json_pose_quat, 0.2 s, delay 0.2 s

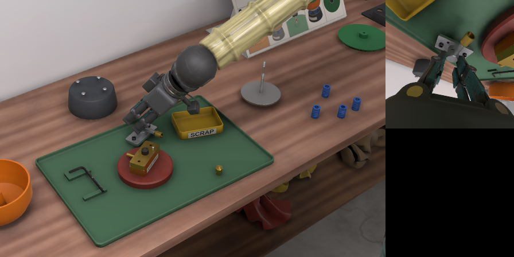R 819 22 60, 57 19 -80, -31 95 0, 25. Camera -2 807 957, 50 -59 -63, -75 -66 3
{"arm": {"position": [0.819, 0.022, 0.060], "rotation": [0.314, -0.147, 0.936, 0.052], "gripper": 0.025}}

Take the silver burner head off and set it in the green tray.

{"arm": {"position": [0.818, 0.021, 0.050], "gripper": 0.019}}
